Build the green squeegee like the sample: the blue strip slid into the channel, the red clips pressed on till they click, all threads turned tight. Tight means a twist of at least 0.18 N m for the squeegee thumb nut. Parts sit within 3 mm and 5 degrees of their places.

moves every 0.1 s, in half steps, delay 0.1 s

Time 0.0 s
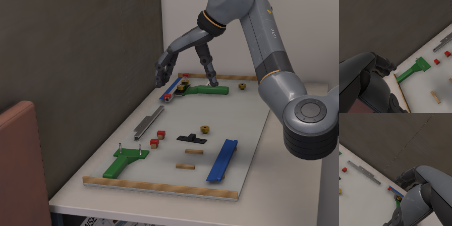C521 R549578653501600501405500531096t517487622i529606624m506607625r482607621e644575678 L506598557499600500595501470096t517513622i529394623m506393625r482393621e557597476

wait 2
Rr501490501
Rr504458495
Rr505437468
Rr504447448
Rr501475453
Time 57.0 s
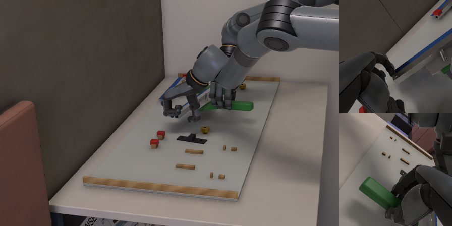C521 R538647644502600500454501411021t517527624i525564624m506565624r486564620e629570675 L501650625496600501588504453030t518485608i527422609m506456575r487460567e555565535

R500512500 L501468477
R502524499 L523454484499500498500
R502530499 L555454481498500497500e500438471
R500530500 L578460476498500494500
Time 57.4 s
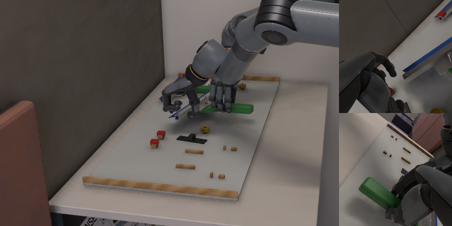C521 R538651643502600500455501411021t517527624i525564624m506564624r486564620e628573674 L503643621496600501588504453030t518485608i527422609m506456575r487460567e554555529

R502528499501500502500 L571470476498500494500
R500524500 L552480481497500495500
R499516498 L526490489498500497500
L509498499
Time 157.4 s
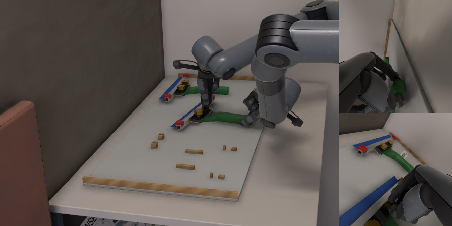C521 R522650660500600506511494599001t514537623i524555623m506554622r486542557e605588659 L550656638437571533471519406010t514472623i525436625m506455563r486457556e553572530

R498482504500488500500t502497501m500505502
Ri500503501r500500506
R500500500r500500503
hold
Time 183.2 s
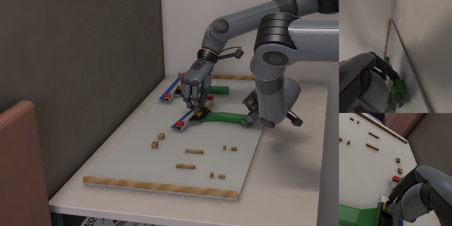C521 R515649647496600496435495424005t517536624i524558625m506557625r487540567e615576668 L550656638437571533471519406010t514472623i525436625m506455563r486457556e553572531

R501516502500538500500
R499516503501552497500
R500516500499556498500
R500514500500552500500e506450501
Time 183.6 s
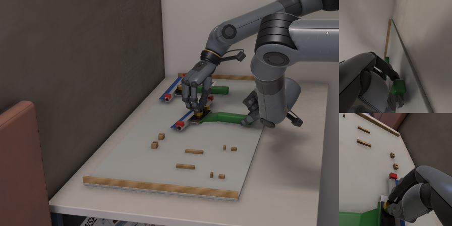C521 R515650647496600498416495446005t516536624i524558625m506557624r487540567e619570670 L550656638437570533471519406010t514472623i525435625m506455563r486457556e553572531

R500514500500546500500e499454496
R502514499497542499500
R502514496497542499500t501500500
R502514496497542499500m500501501
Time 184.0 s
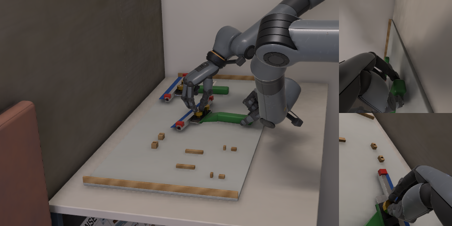C521 R515650647495600500403495478005t516536624i524558625m506557624r487540567e620564671 L550656638437570533471519406010t514472623i525436625m506455563r486457556e553572531

R502514496497544499500t502500500
R499514496499562498500
R499514496499588498500m500502501e480536492
R499514496497606499500e458534478
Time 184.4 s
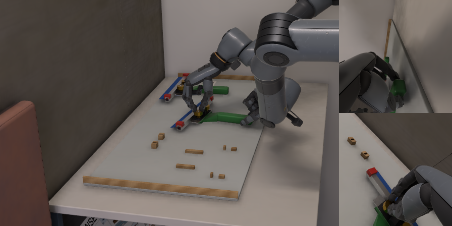C521 R515650647495600502401495512005t516536624i524558625m506557624r487540567e621570672 L550656638437570533471519406010t514472623i525436625m506455563r486457556e553572531

R498514497498612501500t502500500e435532462
R496516498500616500500e421530445
R496516498499616498500e417534433
R494516499499616498500t503501500m500503502e418538420
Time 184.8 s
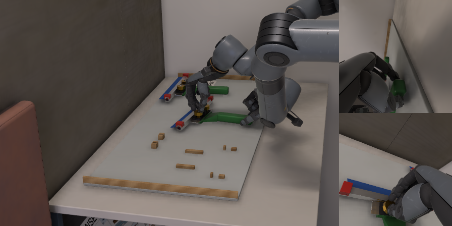C521 R515650647497600504442495581006t516535624i524558625m506556624r487540567e609576664 L550656638437570533471519406010t514472623i525435625m506455563r486457556e553572531

R494516499500616500500e420538409
R496516498502586499500m500504502
R496516498502538499500
Rt503501500
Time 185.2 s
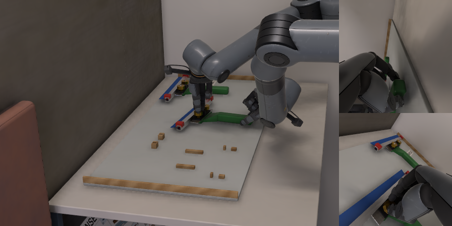C521 R515649647502600505520495598005t517536623i524558625m506557624r487540567e593583647 L550656638437570533471519406010t514472623i525435625m506455563r486457556e553572531

hold
R496516501501500502500t503500500i500501500m500504503
R496510501t503498500i500502500m500506503
R494500502
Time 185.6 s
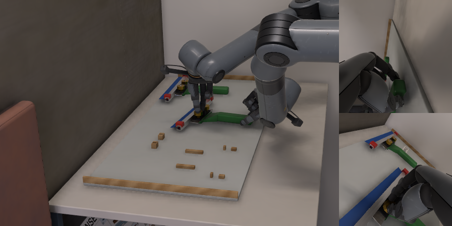C521 R515649647502600505522494597005t517536623i525558625m506558624r487540567e593583646 L550656638437570533471519406010t514472623i525435625m506455563r486457556e553572531

R494498502499470503500
R496498501499422503500t499499500i500499500m500503502
R501500502499392503500t498502500i500498500m500497499e569466583
R503500501499382503500t498506498i500496499m500494497r500500498
